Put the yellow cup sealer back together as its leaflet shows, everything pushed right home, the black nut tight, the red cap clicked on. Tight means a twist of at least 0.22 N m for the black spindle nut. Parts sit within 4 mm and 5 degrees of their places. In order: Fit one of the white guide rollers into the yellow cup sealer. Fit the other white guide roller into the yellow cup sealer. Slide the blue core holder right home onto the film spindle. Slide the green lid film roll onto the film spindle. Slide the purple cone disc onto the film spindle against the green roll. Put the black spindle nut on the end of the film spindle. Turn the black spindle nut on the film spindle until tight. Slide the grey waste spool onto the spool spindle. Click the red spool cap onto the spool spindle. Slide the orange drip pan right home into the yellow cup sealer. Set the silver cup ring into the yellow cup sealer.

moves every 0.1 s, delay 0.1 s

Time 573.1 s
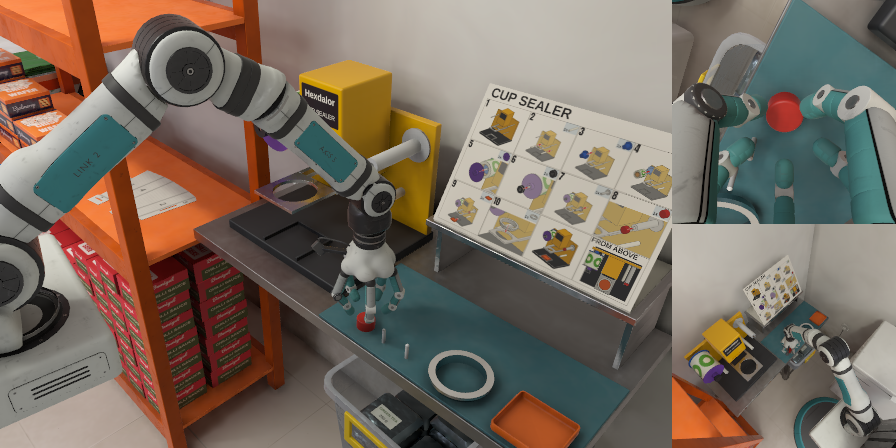C532 R513688476500600500594500535054t500465646i533489646m520528646r480528646l467489646e447556440

hold
hold
R500508499
R500517500
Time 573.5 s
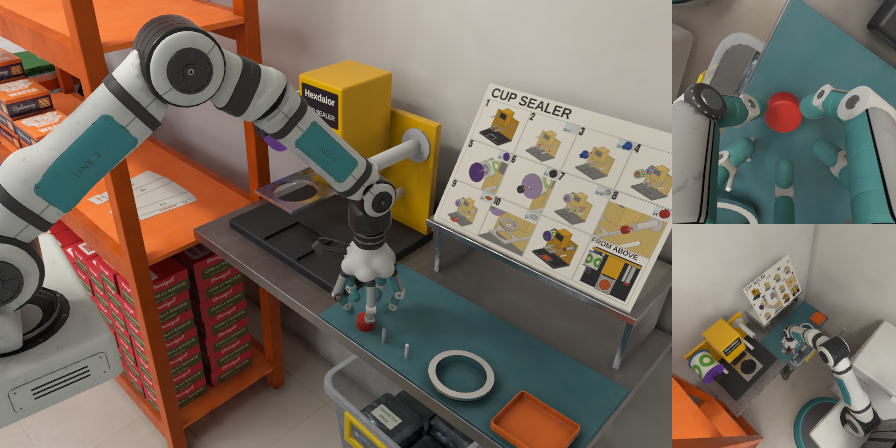C532 R513689477500600500594500535054t500465646i533489646m520528646r480528646l467489646e447556440

R499521500
R499519499
R499511499
hold
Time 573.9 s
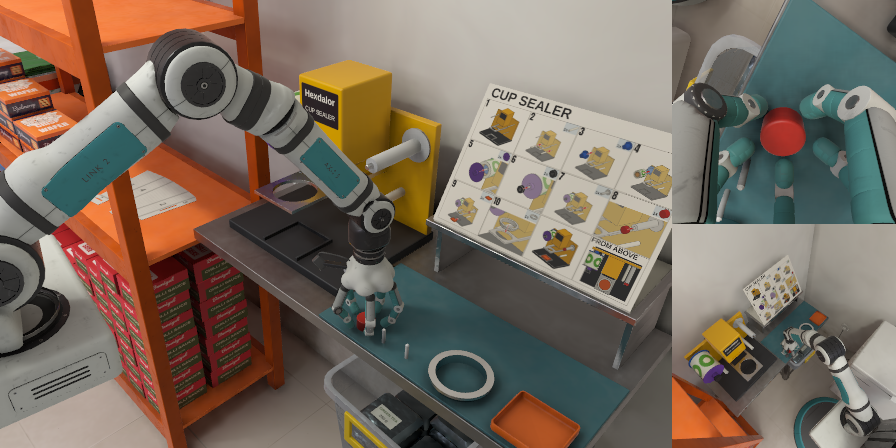C532 R513698477500600500594500535054t500465646i533489646m520528646r480528646l467489646e450561442

hold
R500499499t500501500i499500500m499499500r501499500l501501500
Rt500504500i496501500m497496500r503496500l504502500
Rt500508500i493502500m495493500r505493500l508503500
Rt500510500i490503500m494492500r506491500l510503500
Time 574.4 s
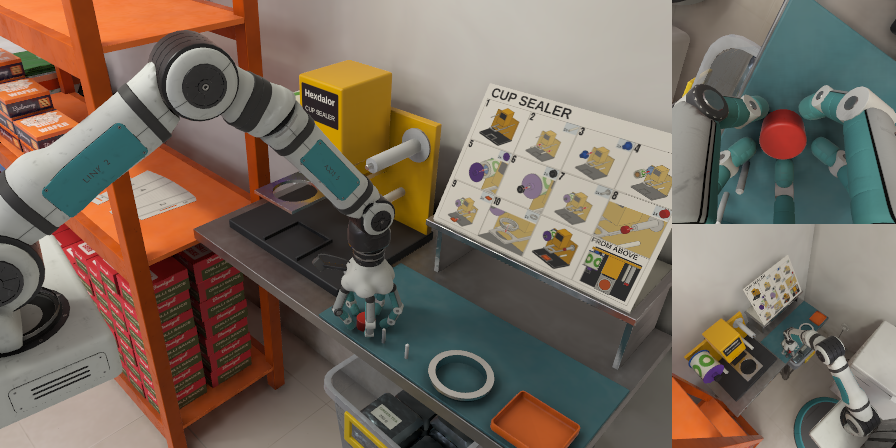C532 R513698477500600500594500535049t500467646i531490646m519526646r481526647l469490646e451562442

Rt500511500i489504500m494491500r506491500l511503500
Rt500502499i496501498m497496498r503496498l504501498
Rt500508496i489504494m493490494r508489494l512504494
Rt500515491i479507487m487482487r513482487l520507487
Rt500518490i476508485m485479485r515479484l524508485
